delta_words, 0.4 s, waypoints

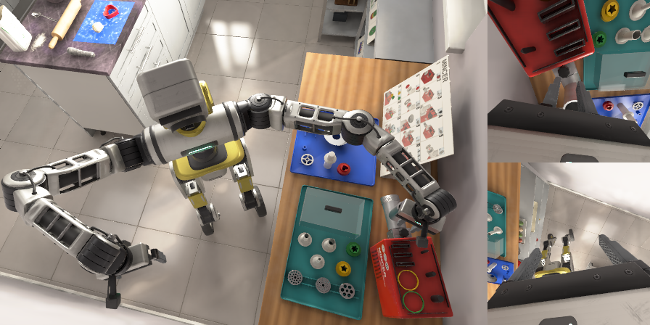R -340 816 95, 0 100 0, -95 0 -31, 110. L 421 1010 231, 0 100 -2, -85 1 53, 31. Base. Camera 2076, -8 90 42, 100 9 0

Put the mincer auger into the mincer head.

R right 0 L left 61 up 30 away 47 tipaway 0 B500500500
